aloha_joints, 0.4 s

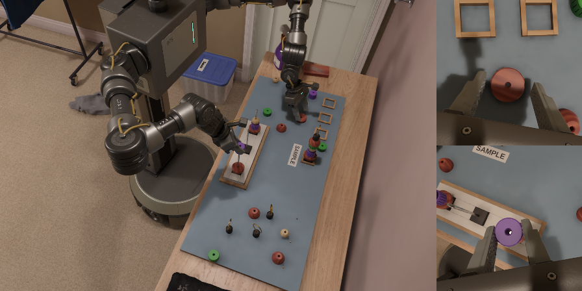R joints 104 49 -98 130 -60 -10 -55, 496 -192 195, 37 37 -85, 71 -70 0, 32. L joints 100 25 -124 104 -51 -22 -20, 592 194 53, 42 -3 -91, -9 -100 0, 58. Torso joints 749. Camera 825 -878 1236, -31 51 -81, 86 52 0
[1.743, 0.437, -2.168, 1.819, -0.888, -0.383, -0.343, 0.53, 1.813, 0.851, -1.717, 2.272, -1.049, -0.178, -0.955, 0.29, 0.749]

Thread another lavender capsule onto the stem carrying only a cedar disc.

[1.714, 0.434, -2.173, 1.799, -0.868, -0.401, -0.361, 0.53, 1.672, 0.853, -1.751, 2.245, -0.974, -0.306, -1.055, 0.25, 0.749]
